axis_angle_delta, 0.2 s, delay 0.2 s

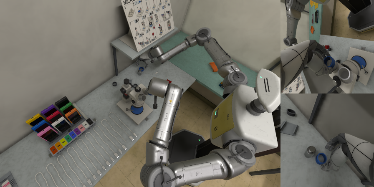R 744 -410 54, 3 0 -100, 100 -7 3, 61, tips 12 12 134, 26 89 135, 7 90 135, -11 43 72. L 551 8 311, 56 -26 -79, 71 64 29, 39, tips 14 -23 134, 26 -77 135, 7 -79 136, -11 -47 60. Base. Camera 501 491 995, 13 -54 -83, -94 -34 7

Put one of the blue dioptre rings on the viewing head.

right position: 0.0 0.0 0.0; gripper: 6.2; thumb: 0.0 0.0 0.0; index: 0.0 0.1 0.0; middle: 0.0 0.0 0.1; ring: 0.0 0.0 0.0
left position: 0.0 0.1 -0.5; rotation: -0.38 -0.93 0.00 7.3; gripper: 2.5; thumb: 0.1 -1.7 -0.3; index: -0.1 0.7 -0.1; middle: 0.0 1.0 -0.2; ring: 0.0 0.0 0.0
base: 0.0 0.0 0.0
